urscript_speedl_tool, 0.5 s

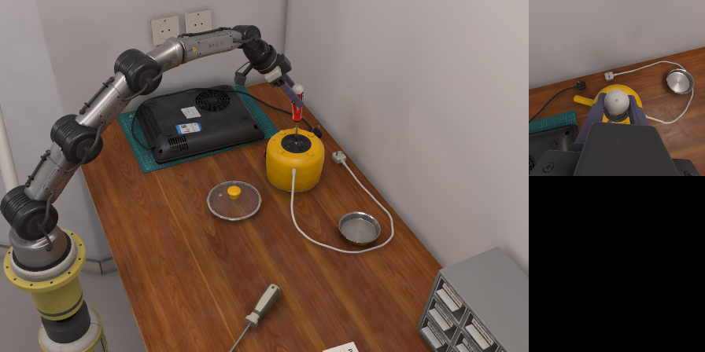R 119 905 1265, 58 80 14, 12 9 -99, 33. Camera 1934, 2 69 73, 100 -3 0

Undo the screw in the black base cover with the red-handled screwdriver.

speedl(in_tool([0.000, -0.001, -0.001, 0.68, -0.05, -1.05]), a=5)
rq_move(255)
